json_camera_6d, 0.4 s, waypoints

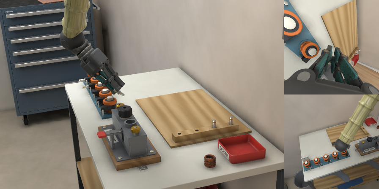R -93 -31 1616, 67 73 12, 61 -46 -64, 10. Camera 686, -6 -92 -38
{"arm": {"position": [-0.093, -0.031, 1.616], "rotation": [0.413, -0.509, 0.755, 0.615, -0.456, -0.644], "gripper": 0.010}}

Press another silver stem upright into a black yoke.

{"arm": {"position": [-0.169, -0.050, 1.674], "rotation": [0.448, -0.828, 0.336, 0.451, -0.115, -0.885], "gripper": 0.000}}
